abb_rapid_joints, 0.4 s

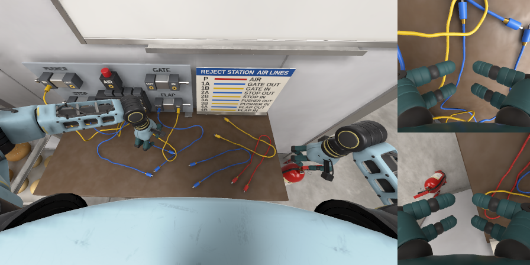R joints -38 51 25 131 55 -96 -55, 288 -386 131, 0 0 -100, 29 96 0, 20, tips 19 -18 109, 19 18 109, -19 18 109, -19 -18 109. L joints 71 56 -101 112 69 -69 39, 392 213 80, -1 0 -100, -93 38 0, 20, tips 18 18 109, 19 -18 109, -19 -18 109, -19 18 109. Torso joints 834. Base. Head 1 62. Camera 117 1 675, 47 1 -88, 2 -100 0
T_ROB_R: MoveAbsJ [-38.1,50.9,25.4,130.8,55.2,-95.7,-55.4], vmax, fine, tool0;
T_ROB_R: g_MoveTo 19.6;
T_ROB_R: Set_thumb [18.6,-17.9,109.1];
T_ROB_R: Set_index [18.6,17.9,108.9];
T_ROB_R: Set_middle [-18.6,17.9,108.9];
T_ROB_R: Set_ring [-18.6,-17.8,109.0];
T_ROB_L: MoveAbsJ [70.6,56.1,-101.4,112.4,68.6,-69.3,39.1], vmax, fine, tool0;
T_ROB_L: g_MoveTo 19.9;
T_ROB_L: Set_thumb [18.4,18.2,109.1];
T_ROB_L: Set_index [18.6,-17.9,108.9];
T_ROB_L: Set_middle [-18.6,-18.1,108.9];
T_ROB_L: Set_ring [-18.6,18.2,109.0];
Set_torso [833.7];
Set_base [0.0,0.0,0.0];
Set_head [1.3,61.8];

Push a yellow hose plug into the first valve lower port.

T_ROB_R: g_MoveTo 20.4;
T_ROB_R: Set_thumb [18.6,-18.4,108.6];
T_ROB_R: Set_index [18.6,18.2,109.1];
T_ROB_R: Set_middle [-18.6,18.2,109.1];
T_ROB_R: Set_ring [-18.6,-18.3,109.1];
T_ROB_L: MoveAbsJ [65.2,52.0,-103.1,105.4,64.7,-63.9,38.8], vmax, fine, tool0;
T_ROB_L: g_MoveTo 19.8;
T_ROB_L: Set_thumb [18.4,18.2,109.2];
T_ROB_L: Set_index [18.6,-18.1,109.0];
T_ROB_L: Set_middle [-18.6,-18.7,109.5];
T_ROB_L: Set_ring [-18.6,18.2,108.8];
Set_base [0.2,0.0,0.0];
